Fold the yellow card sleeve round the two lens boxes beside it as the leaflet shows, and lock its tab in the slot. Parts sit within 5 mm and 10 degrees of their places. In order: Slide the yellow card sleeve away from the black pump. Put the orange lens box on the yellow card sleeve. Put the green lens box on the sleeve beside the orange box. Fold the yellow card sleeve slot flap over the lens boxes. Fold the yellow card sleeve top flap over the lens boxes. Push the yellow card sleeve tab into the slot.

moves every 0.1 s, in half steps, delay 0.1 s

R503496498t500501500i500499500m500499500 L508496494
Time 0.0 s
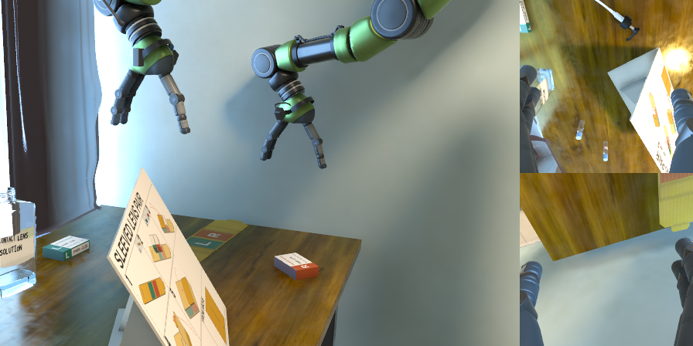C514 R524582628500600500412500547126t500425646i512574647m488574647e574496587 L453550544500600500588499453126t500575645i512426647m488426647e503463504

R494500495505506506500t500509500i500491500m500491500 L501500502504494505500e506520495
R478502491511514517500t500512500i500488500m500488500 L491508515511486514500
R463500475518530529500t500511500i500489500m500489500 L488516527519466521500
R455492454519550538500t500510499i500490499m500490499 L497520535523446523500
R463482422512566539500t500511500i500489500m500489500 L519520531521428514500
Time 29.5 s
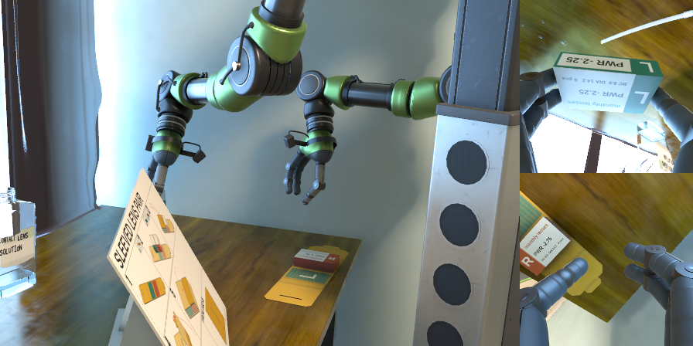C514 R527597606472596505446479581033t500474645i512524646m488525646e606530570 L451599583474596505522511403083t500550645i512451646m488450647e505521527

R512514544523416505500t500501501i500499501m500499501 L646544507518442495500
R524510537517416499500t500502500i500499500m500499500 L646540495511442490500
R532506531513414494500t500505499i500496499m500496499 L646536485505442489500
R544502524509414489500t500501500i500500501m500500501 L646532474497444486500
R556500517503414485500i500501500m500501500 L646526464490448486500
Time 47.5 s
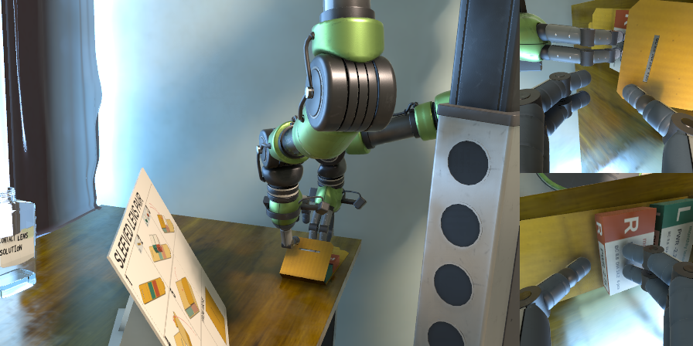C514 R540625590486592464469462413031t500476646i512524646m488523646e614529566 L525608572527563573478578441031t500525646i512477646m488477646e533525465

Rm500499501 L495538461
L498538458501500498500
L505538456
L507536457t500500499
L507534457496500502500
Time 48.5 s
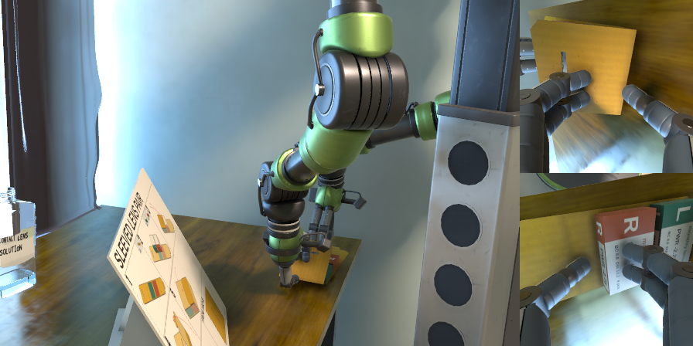C514 R540625590486592464469462413031t500476646i512524647m488523647e614529566 L525623556525570566476571434031t500524645i512477646m488477646e535523462

L505504515
L506500516
Rm500500501 L504496512
L503492509497500501500t500500501
L503490509493500503500
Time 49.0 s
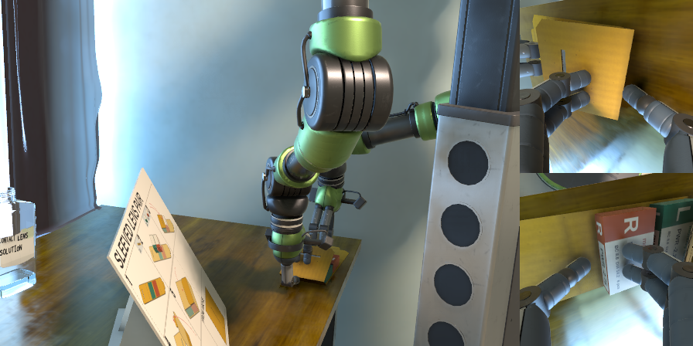C514 R540625590486592464469462413031t500476646i512524647m488523647e614529566 L526624558523574563475567430032t500525645i512477646m488477646e532524464

L504490512490500505500
Rm500501500 L505492518484500506500
L507494522478500507500
L507498522473500509500t500498500
L507500519472500510500
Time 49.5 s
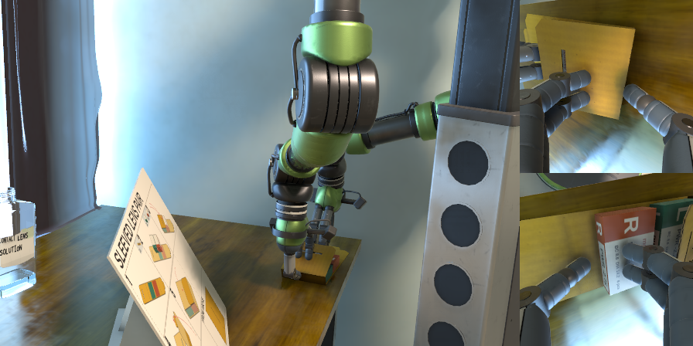C514 R540625590486592464468462413031t500476646i512524646m488523646e614529566 L527622561520582554472557423032t500526646i512477646m488477646e529526468

L506502516476500508500
L504502512484500506500t500499499
Rm500500501 L503500507
hold
hold
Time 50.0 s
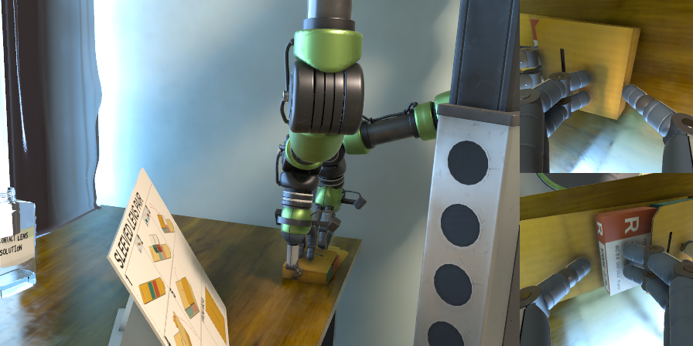C514 R540625590487592464468462413031t500476646i512524646m488524646e614529567 L528622564515589542469545416031t500525645i512477646m488477646e526528477

hold
Ri500494499
Lt500499500
L500502500
hold
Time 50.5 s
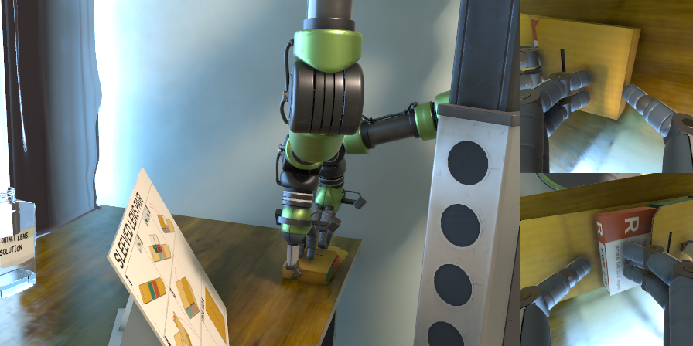C514 R540625590486592464469462413031t500476646i512524646m488524646e614529566 L528622564515589542469545416031t500525645i512477646m488477646e526528477

hold
hold
Ri500494500 L502502501492500502500
L503506502485500505500
L502508504
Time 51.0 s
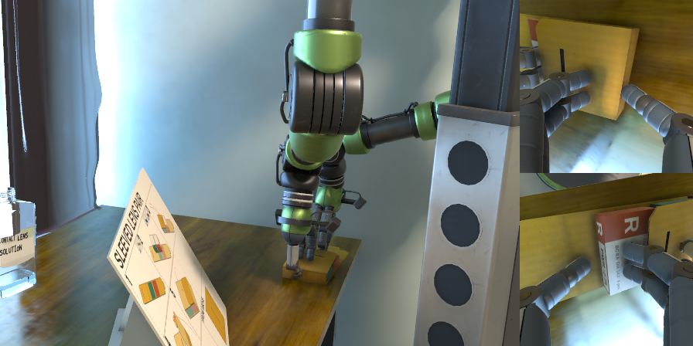C514 R540625590486592464468462413031t500476646i512524647m488523646e614529566 L528623564515591540469542415031t500524645i512477647m488477646e526528478

R503504502501500498500m500500501 L501510503493500503500
R504484524497500501500 L500510500
R503464550492500502500i500493499 L500510500
R499462578485500505500i500497499
R496480593481500507500i500503500m500500499 Lt500500501
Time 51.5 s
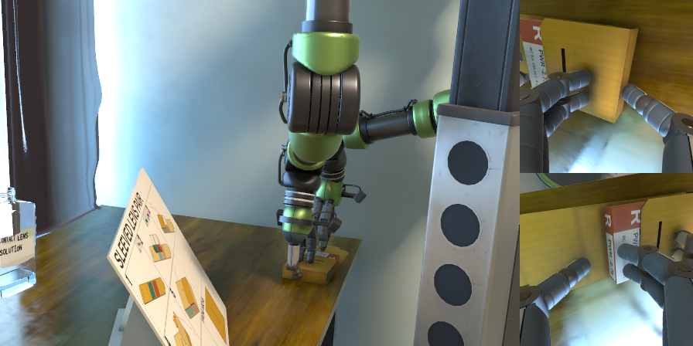C514 R540621596486591461469458415028t500476646i512519646m488524647e614529566 L528624564513592536468539413031t500524645i512476646m488476646e526529482

R496510593481500507500i500505500
R499530578485500505500
R501534546
R499526516497500501500 Li500501501m500501501
R498516499
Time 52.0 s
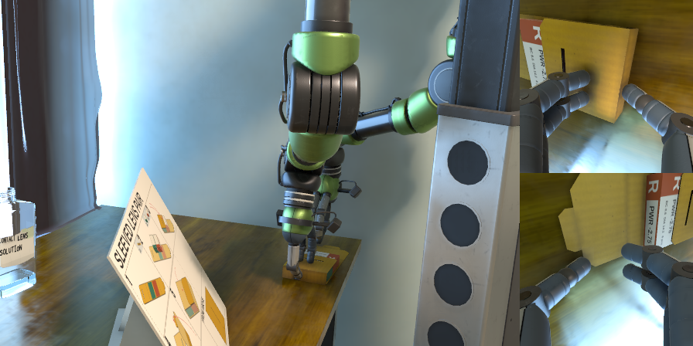C514 R540625612482585450471447421031t500476646i512523646m488524646e602529574 L528624564514592536468539413032t500524646i512476646m488476646e526529481

R499508494502500501500 Lt500500499
R499504494 Li500502501m500502501
hold
Rt500497501
Li500502500
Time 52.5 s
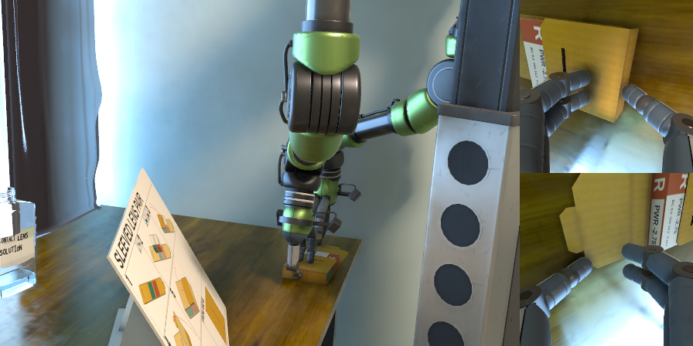C514 R539625611482585451471447420029t500477645i512523646m488524646e601529574 L528624564514592537468539414032t500525645i512476647m488476647e526529481

Rt500496501
hold
R499500494t500495501
R498500489 Lm500501500
R496500488
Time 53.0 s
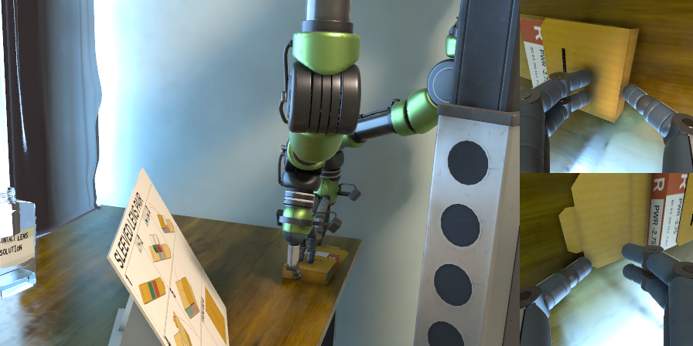C514 R539625611482585451471447420030t500476645i512523646m488524646e602529574 L528624564514592537468539414032t500525645i512476647m488476647e526529481

R496500488t500496501
R498500489 L501508498
R498498492
R499496494t500499501 Li500501500
R501492496t500500501
